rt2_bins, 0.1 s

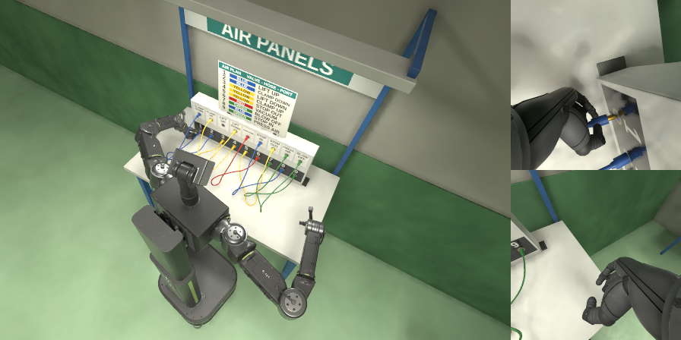R 395 -374 1051, 9 62 -78, 65 -63 -42, 14, tips 14 21 91, 14 58 91, 6 37 63, -8 34 56, -17 33 50. L 550 515 865, 65 -67 -35, 8 -40 91, 3, tips 12 -28 91, 15 -48 93, 6 -37 53, -8 -37 46, -19 -35 43. Base. Camera -244 -444 2212, 50 30 -81, 63 -77 10

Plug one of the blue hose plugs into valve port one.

0 128 128 128 128 128 128 210 128 128 128 128 128 128 128 128 128 128 128 128 128 128 128 129 128 128 128 128 128 255 127 131 131 126 126 131 128 127 127 128 128 128 128 128 127 128 128 128
